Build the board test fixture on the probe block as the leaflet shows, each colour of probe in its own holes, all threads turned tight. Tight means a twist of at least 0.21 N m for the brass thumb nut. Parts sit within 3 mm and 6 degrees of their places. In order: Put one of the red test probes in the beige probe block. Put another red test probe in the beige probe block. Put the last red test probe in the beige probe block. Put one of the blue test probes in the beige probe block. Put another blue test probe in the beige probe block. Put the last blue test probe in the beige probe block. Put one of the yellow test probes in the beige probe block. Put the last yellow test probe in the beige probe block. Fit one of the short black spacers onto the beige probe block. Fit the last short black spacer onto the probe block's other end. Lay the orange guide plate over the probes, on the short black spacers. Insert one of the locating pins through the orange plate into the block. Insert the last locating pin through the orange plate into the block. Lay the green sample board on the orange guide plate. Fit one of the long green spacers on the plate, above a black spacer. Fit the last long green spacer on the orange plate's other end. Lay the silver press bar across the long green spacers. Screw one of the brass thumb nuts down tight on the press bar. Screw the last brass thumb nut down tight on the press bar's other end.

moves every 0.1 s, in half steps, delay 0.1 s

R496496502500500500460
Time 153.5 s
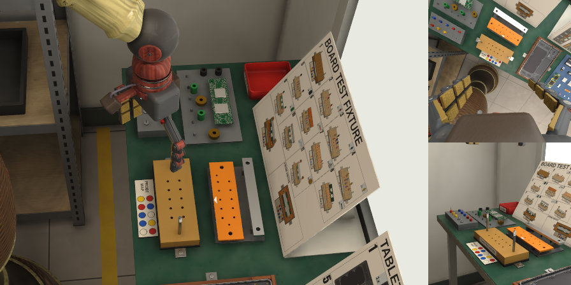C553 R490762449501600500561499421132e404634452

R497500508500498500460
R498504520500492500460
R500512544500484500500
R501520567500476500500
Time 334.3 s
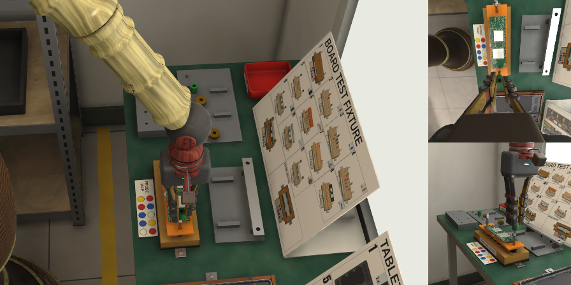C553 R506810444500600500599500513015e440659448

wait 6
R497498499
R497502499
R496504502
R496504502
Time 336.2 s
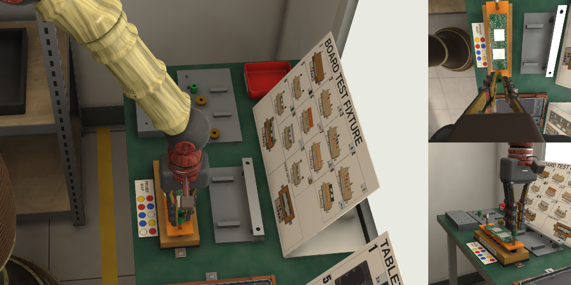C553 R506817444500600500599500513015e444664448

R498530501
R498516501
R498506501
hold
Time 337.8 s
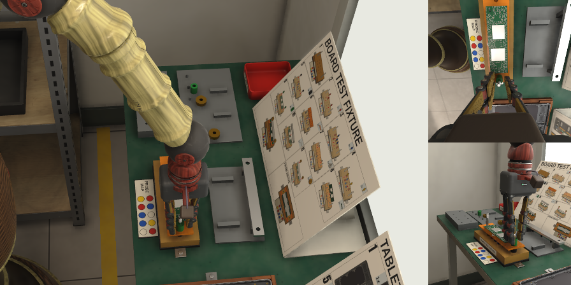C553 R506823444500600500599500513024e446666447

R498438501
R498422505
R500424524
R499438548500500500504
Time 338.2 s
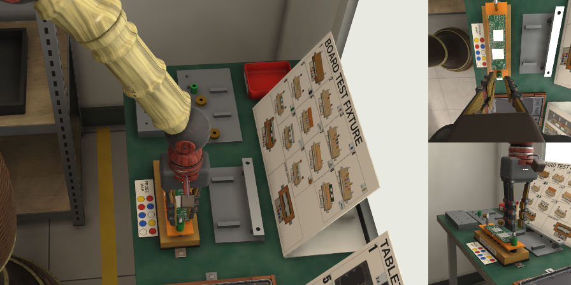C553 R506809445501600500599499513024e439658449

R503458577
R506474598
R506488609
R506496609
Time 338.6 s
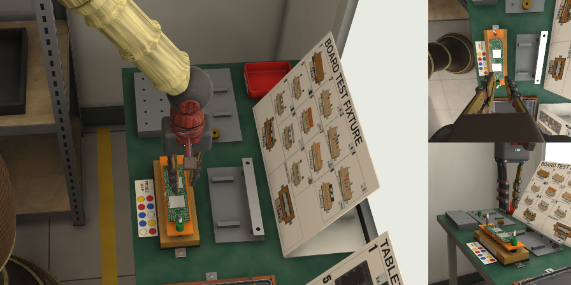C553 R507802463500600500599500513024e436655459

R504504609
R504506609
R504510609
R504514609
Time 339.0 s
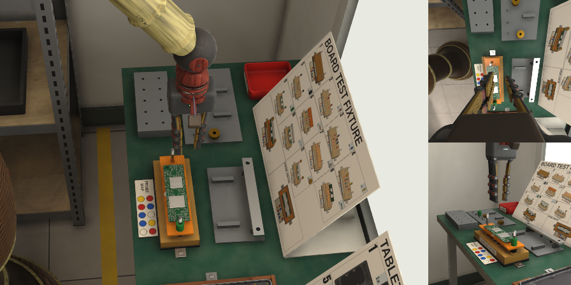C553 R508803487500600499599500513028e438658471

R503518608
R505518607
R505520607
R505524607
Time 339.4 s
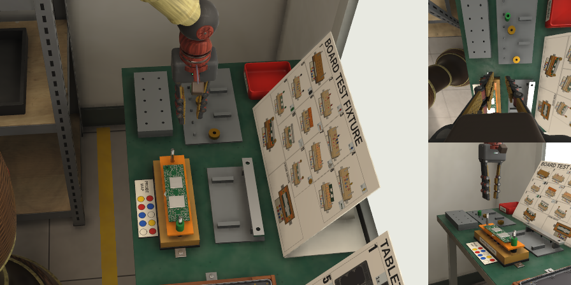C553 R509807511500600499599500513028e441665484

R504528605
R504530605
R506534602502500499500
R505538596
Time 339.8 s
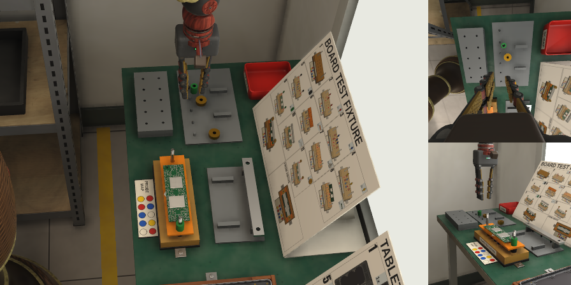C553 R510814535500600500599500513028e445674497

R504540579
R503538557
R502532530
R500524509
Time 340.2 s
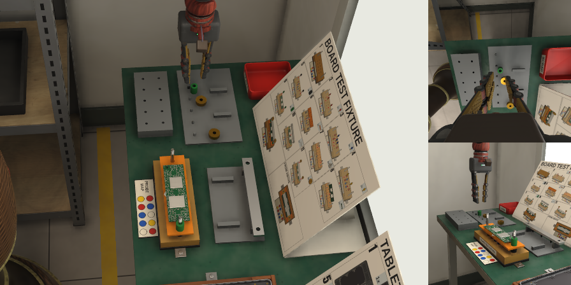C553 R511823551500600499599500513028e447684506

R499512498
hold
hold
hold
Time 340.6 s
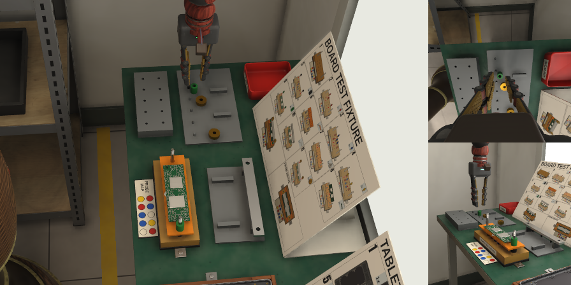C553 R511825551500600500599500513028e448685506

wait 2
R500496496
hold
R500496496
hold
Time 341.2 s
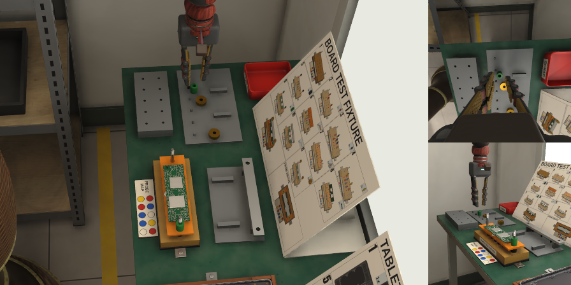C553 R511825551500600500599500513028e448685506

hold
R499498498
hold
hold
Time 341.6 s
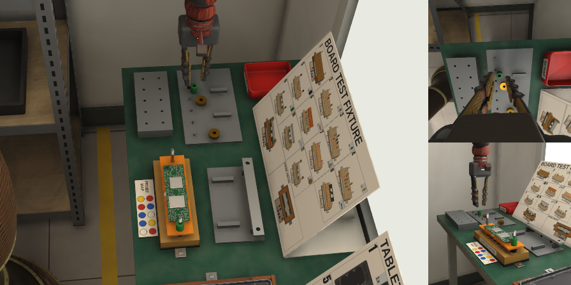C553 R512825551500600500599500513028e448685506

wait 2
R499506498
R499516498
R499526498
R499530498
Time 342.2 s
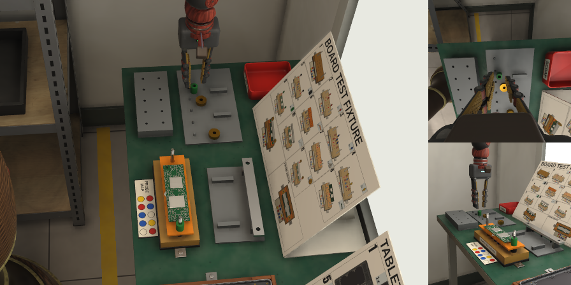C553 R512829551500600500599500513028e449688506

R497526499
R499514498
R499504498
hold
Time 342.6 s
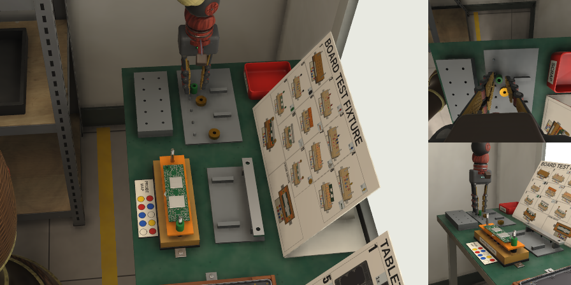C553 R512834551500600500599500513028e450691507

R499496498500500500472
hold
hold
hold
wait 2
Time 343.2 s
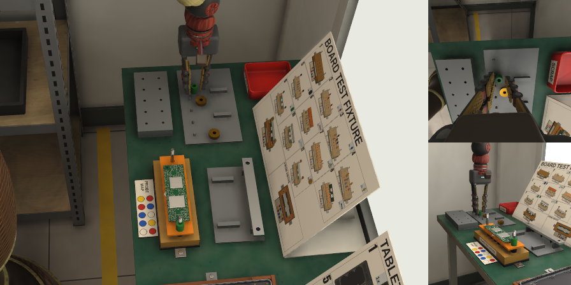C553 R512834551500600500599500513020e450691507

hold
hold
hold
hold
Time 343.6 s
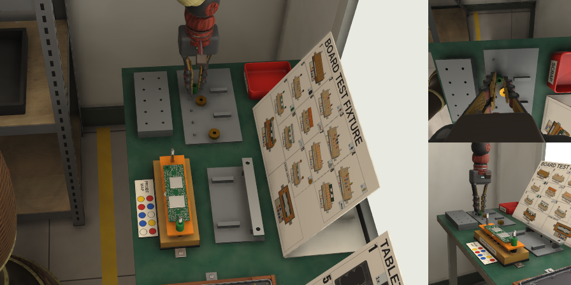C553 R512834551500600500599500513015e450691507

R499484498
R499468498
R499444498
R498426495
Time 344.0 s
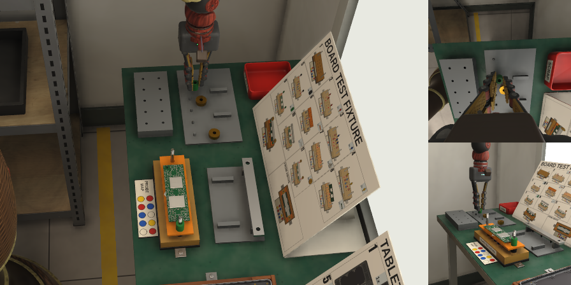C553 R512828551500600500599500513015e448686506

R496416480500506500500
R491420460498512501500
R488434438499516503500
R484448418499518503500
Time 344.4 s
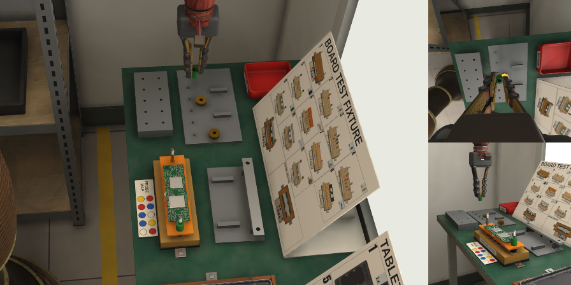C553 R510811543501600500600499505015e443673499

R481462406500518500500
R481470401500518500500
R478480400499518503500
R481486401498518501500
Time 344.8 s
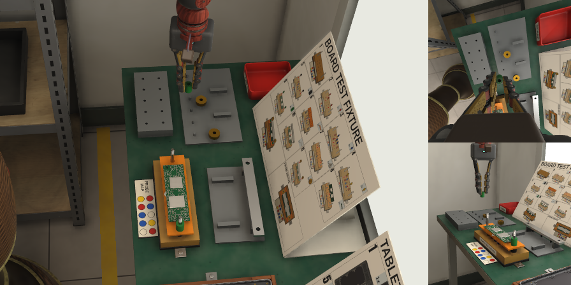C553 R506805522500600501600500491015e439663487

R480490400498516501500
R478494400498516501500
R479500402498518501500
R480508409498516501500
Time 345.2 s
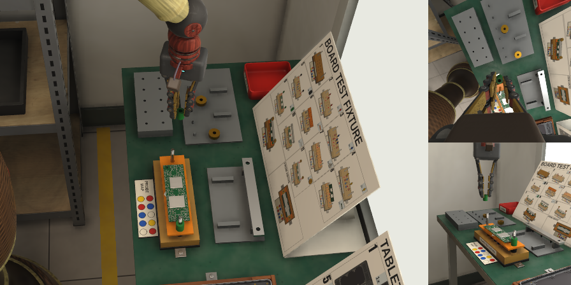C553 R502804500500600501598500478015e436658475

R484514424498514501500
R489516444497510499500
R491520469497506499500
R495516489
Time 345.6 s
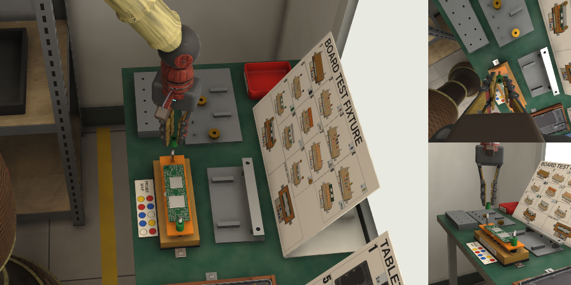C553 R500809487500600501595500470015e436658470

R497508499
R498500501500502500500
hold
R497494499500500500500
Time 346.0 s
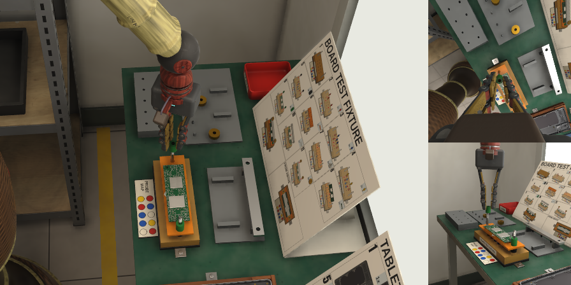C553 R500810487500600500595500469015e437659470

hold
hold
R498498501
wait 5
R496496502
hold
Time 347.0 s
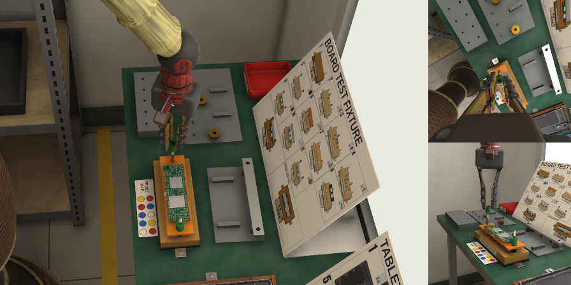C553 R500810487500600500595500470015e437659470

hold
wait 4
R496498502
R497500503
R498502501
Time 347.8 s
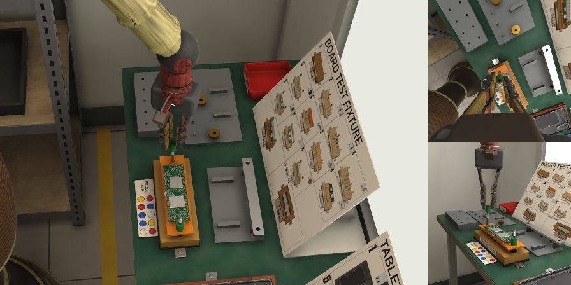C553 R500810488500600500595500470015e437659470

R498504501
R497504499
R497504499
hold
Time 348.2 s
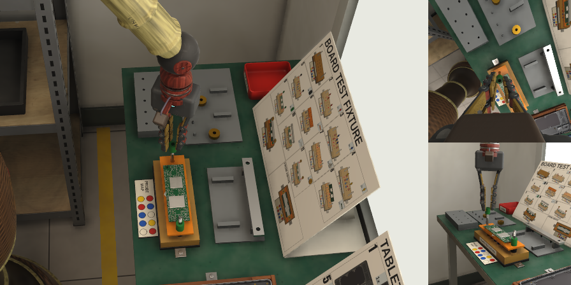C553 R500812488500600500595500470015e438660470

hold
hold
R498510501
R498526501
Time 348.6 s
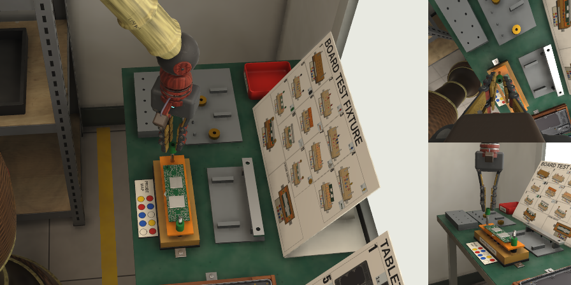C553 R500813488500600500595500470015e439661471

R498538501
R497540499
R497530499
R497516499
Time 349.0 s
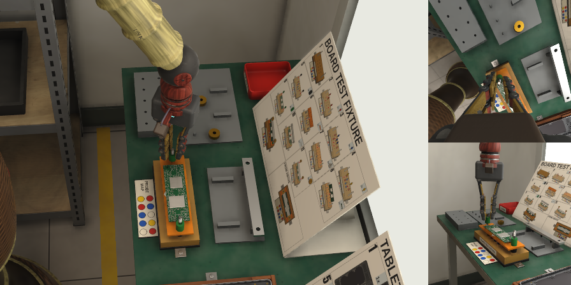C553 R500822488500600500595500470015e443666472

R497504499
hold
hold
R498496501500500500510
R498496501500500500508
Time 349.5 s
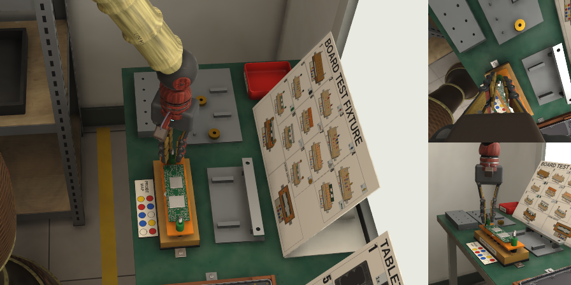C553 R500823488500600500595500470015e444667472

hold
hold
hold
hold
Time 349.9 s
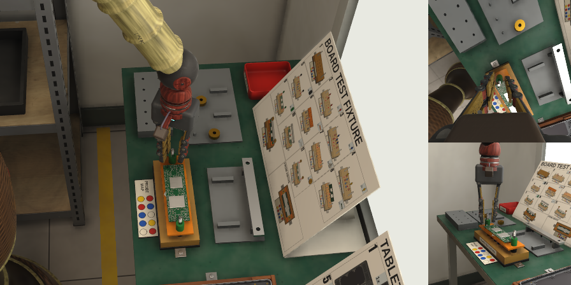C553 R500823488500600500595500470024e444667472

hold
hold
R497484499
R497470499
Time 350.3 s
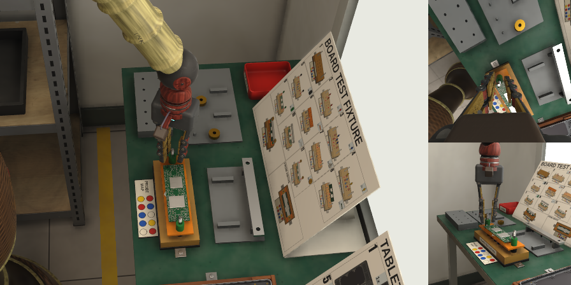C553 R500822488500600500595500470024e443666472

R498446501
R500430500
R511430495500496500500
R527446488500490500510
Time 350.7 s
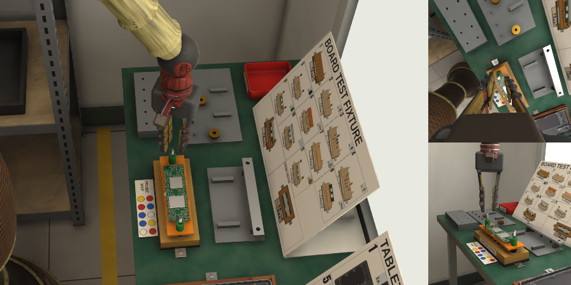C553 R501809487500600500596500471024e437658470

R558468477500484500500
R580490467501482502500
R590508461500480500500
R592518460500478500500
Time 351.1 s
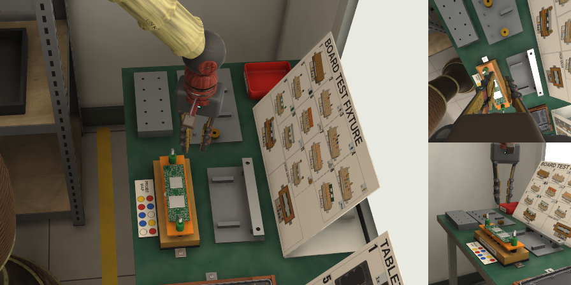C553 R517806481500600501599500484029e445663466

R588524461499478498500
R584530463499480498500
R579538466499480498500
R571546469499480498500
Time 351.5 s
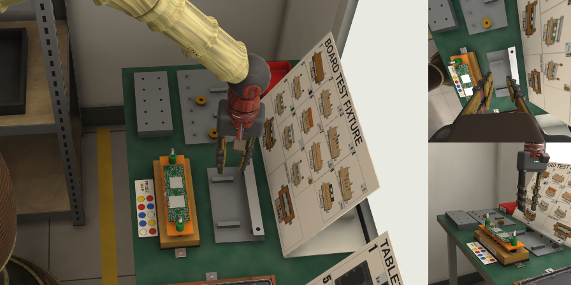C553 R537813473498600500600502500034e458676463

R556548478500484496500
R535546485500488496500
R515532494498492496500
R502520499
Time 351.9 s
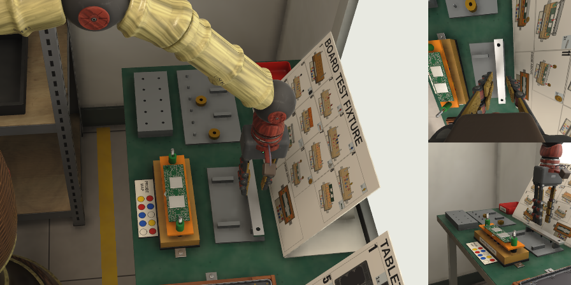C553 R546824469499600500600501510034e465687461

hold
R496500502
hold
hold
hold
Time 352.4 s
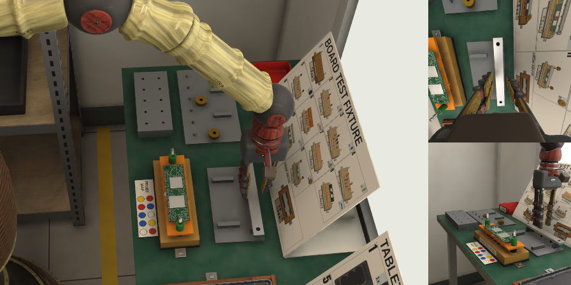C553 R546825469500600500600500510034e466688461

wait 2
R497504499
R497514499502498499500
R497524499
R498526501
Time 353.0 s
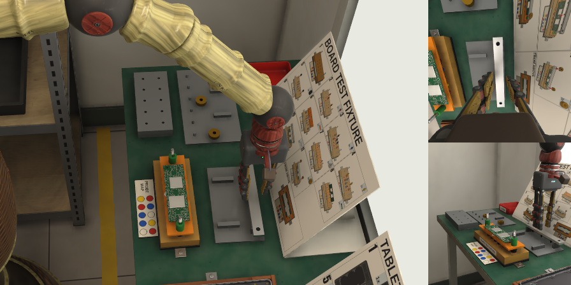C553 R546828469500600500599500510034e467690461

R496522502
R496514502
hold
R497496499
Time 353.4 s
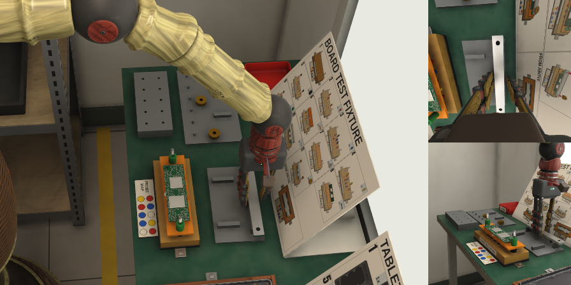C553 R546833469500600500599500511034e468693461

R497496499500500500478
hold
hold
hold
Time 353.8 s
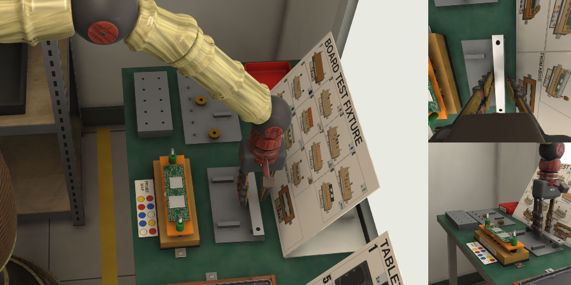C553 R546833469500600500599500511030e468693461

hold
hold
hold
hold
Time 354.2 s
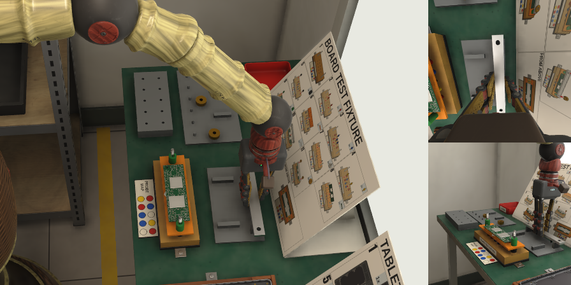C553 R546833469500600500599500511023e468693461

R498482501
R496466502
R496438500
R488420499
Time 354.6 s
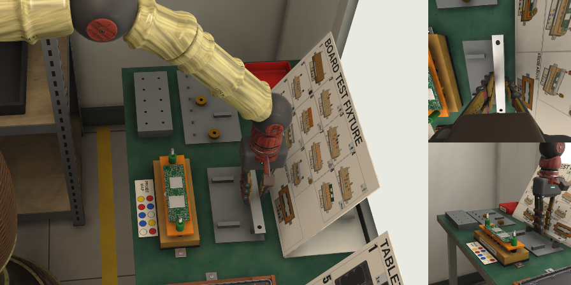C553 R546828469500600500599500511023e466688461

R471408498
R446412497
R429422496498498501500
R415436496
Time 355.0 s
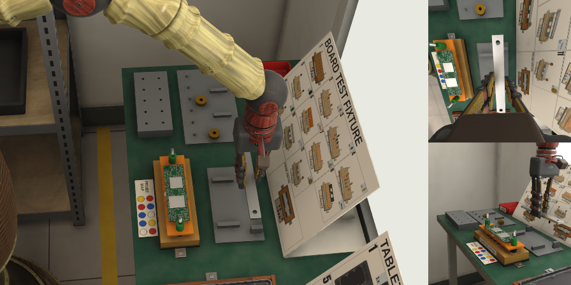C553 R538810469501600500599499511023e455671460

R405452493
R401462493
R399478494502498504500
R402492495
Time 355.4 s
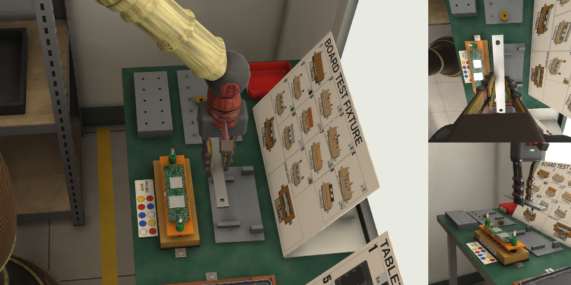C553 R518801467501600500599499512023e440658459

R420514496
R442534497
R471550498
R491554500
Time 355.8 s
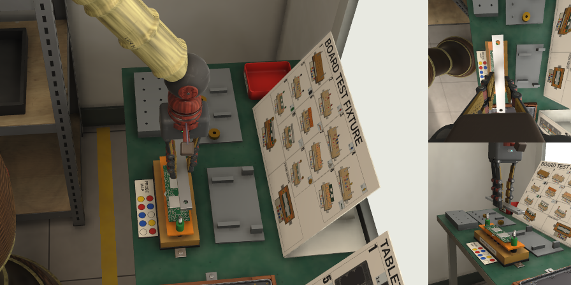C553 R503806466500600500599500512023e437657459

R498540501
R496520500
R494504501
hold
